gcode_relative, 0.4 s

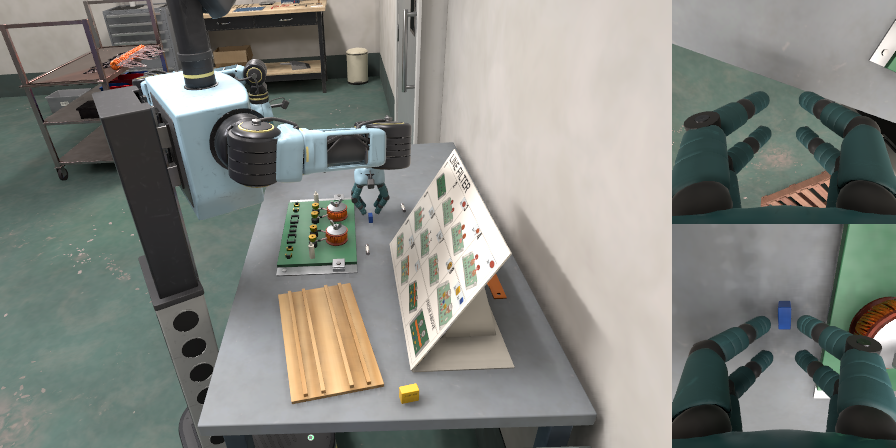R 460 31 36, 0 0 -100, -88 47 0, 22, tips 18 -19 131, 19 19 131, -19 19 131, -19 -19 131. L 299 403 149, 0 0 -100, -16 -99 0, 25, tips 19 20 131, 19 -20 131, -19 -20 131, -19 20 131. Base. Camera -151 -980 713, 38 76 -53, 88 -47 -6

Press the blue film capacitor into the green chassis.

T1 G91 G1 X-0.3 Y0.0 Z-6.6 A0.0 B0.0 C0.0 S22.3
